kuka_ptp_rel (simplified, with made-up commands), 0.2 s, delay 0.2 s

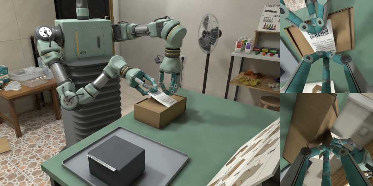R joints 37 -3 -55 113 12 -97 70, 557 112 108, 90 29 -31, 30 10 95, 0, tips 0 -9 146, 5 3 147, -6 3 146. L joints 99 17 -97 56 136 -111 18, 632 141 122, -1 0 -100, -54 84 0, 0, tips 0 8 147, 7 -3 147, -6 -4 147. Torso joints 292. Base. Camera 1269 -411 454, -78 50 -38, 53 85 1

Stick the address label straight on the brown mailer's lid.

R: GRIP(2.7)
L: PTP_REL {A1 -1.25, A2 0.17, A3 0.08, A4 0.48, A5 -1.52, A6 1.33, A7 -0.32}
